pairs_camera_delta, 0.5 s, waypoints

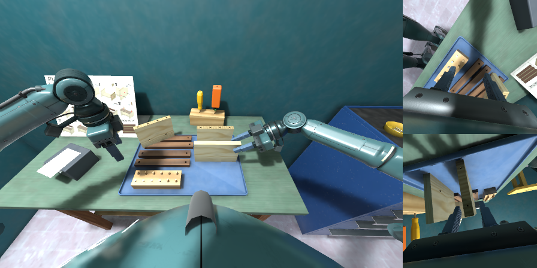R 136 43 530, -83 39 40, 0 71 -70, 42. L -268 47 433, 0 71 71, -45 -63 63, 64. Base. Head 0 45. Camera 519, 0 -71 -71

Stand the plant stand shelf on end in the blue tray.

R: position x=-15 y=+7 z=+7 rotation rx=+0.1 ry=+0.1 rz=+0.1 | L: position x=+0 y=+0 z=+0 | base forward=+0 left=+0 turn_left=+0.0
